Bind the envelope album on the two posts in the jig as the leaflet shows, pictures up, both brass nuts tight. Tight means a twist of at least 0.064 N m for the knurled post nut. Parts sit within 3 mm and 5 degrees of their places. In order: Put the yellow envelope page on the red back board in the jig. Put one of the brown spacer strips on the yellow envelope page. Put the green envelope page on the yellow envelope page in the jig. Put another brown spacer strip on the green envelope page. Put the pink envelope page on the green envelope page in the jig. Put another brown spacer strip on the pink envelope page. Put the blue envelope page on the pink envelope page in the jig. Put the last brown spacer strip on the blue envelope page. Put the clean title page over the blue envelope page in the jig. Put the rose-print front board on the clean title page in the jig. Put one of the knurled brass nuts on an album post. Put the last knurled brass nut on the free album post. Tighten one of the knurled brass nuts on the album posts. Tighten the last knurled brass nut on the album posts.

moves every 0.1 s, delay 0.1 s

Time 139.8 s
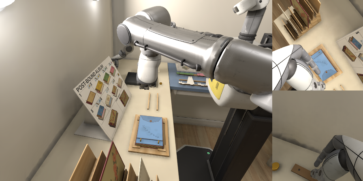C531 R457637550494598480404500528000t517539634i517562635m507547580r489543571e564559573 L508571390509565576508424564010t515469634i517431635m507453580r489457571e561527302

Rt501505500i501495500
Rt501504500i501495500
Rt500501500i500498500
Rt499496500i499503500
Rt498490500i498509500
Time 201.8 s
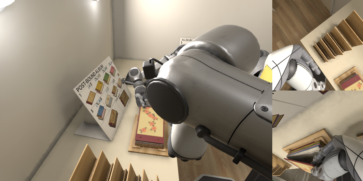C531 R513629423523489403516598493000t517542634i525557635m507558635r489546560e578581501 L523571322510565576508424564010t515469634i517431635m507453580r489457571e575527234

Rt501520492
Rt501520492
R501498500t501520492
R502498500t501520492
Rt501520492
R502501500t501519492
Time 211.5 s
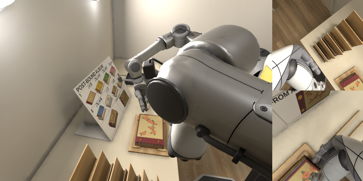C531 R513633429527562426522571567023t515531634i526570635m507570635r489543571e564550489 L523571322510565576508424564010t515469634i517431635m507453580r489457571e575527234

R514477536507500503500
R518485544510501503500m500502500
R520491547511501503500e524481516
R521495547512500503500e523483514
R520496547513500503500e524486514
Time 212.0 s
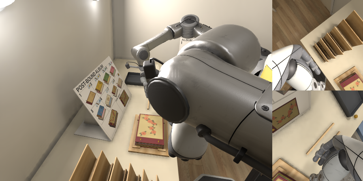C531 R521624450522574437519560577029t515528634i526574635m507574635r489543571e576539498 L523571322510565576508424564010t515469634i517431635m507453580r489457571e575527234

R520497547513501503500e524488513
R521498547512501503500e524489512
R521500547513501504500
R521501547513501504500
R520503547513501503500
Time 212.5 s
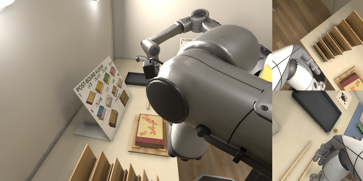C531 R532624477514588455517542589029t515528634i526574635m507574635r489543571e592532506 L523571322510565576508424564010t515469634i517431635m507453580r489457571e575527234

R520505547513501503500
R520507546513501504500
R521508546513500504500
R521510546513501503500e518500506
R521511545513501503500e516500505
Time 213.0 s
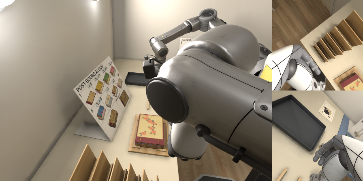C531 R542628504507597476516522596029t515528634i526574635m507574635r489543571e606532513 L523571322510565576508424564010t515469634i517431635m507453580r489457571e575527234

R519510545513501504500
R519510544513501504500
R517509537511501503500e514509506
R512506526508501502500e509509505
R507503514505500501500
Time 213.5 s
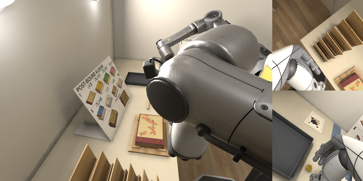C531 R551634527501600497517503598029t515528634i526574635m507574635r489543571e617534516 L523571323510565576508424564010t515469634i517431635m507453580r489457571e575527234

R503501505
hold
R501499499
hold
hold
R501507500
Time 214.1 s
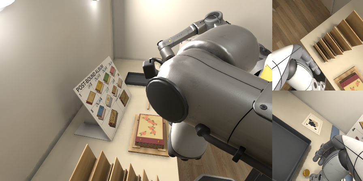C531 R552634530500600500517500599029t515528634i526574635m507574635r489543571e618535517 L523571323510565576508424564010t515469634i517431635m507453580r489457571e574527234

R501516500
R500521499
R500521499
R501516500
R502511500
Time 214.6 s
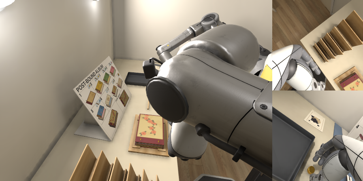C531 R552643530500600500517500599029t515528634i526574635m507574635r489543571e613538517 L523571323510565576508424564010t515469634i517431635m507453580r489457571e575527234

R501508499
R501507499
hold
R501500499
Rt500501500i500499500m500499500
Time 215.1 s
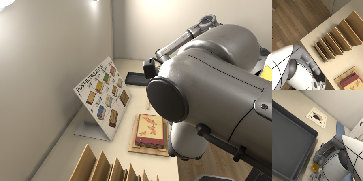C531 R552648530500600500517500599029t515528634i526574635m507574635r489543571e611540517 L523571323510565576508424564010t515469634i517431635m507453580r489457571e575527234

Rt501504500i500496500m500495500
R501499500
Rt501504500i500496500m500495500
Ri500496500m500495500
Rt500502500i500496500m500495500
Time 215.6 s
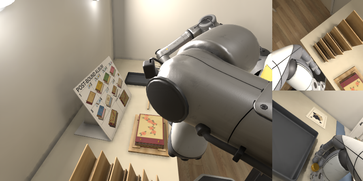C531 R552648530500600500517500599020t516532634i526569635m507568635r489543571e611540517 L523571323510565576508424564010t515469634i517431635m507453580r489457571e575527234

Rt500503500i500496500m500495500
Ri500496500m500495500
Rt500503500i500496500m500495500
Rt500502500i499499500m500499500
Rt501509498i499497499m500497498r500500498
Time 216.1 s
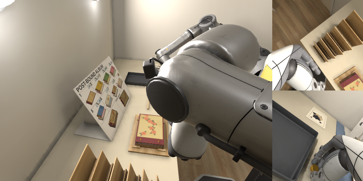C531 R552648530500600500517500599013t516534634i526564636m507562636r489543571e611540517 L523571323510565576508424564010t515469634i517431635m507453580r489457571e575527234

Rt501515495i498495498m500495497r500500497
Rt502517494i499493497m499493496r500500497
R501495499t501517495i499491497m499492497r500500497
R501489499t501515496i499490497r500500497
R500480500t501514496i498488496m500495498r500500497
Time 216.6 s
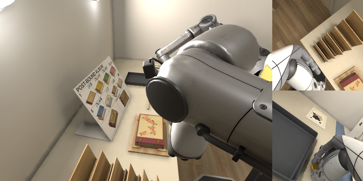C531 R552647530500600500517500599008t517538633i527566636m506558634r489543567e612540517 L523571323510565576508424564010t515469634i517431635m507453580r489457571e575527234

R500474500t500513496r500501497
R501473499t500514495i497488496r500501497
R501476499t500514495m500497499r500501497
R501486500t500514495
Rt500514495r500501498
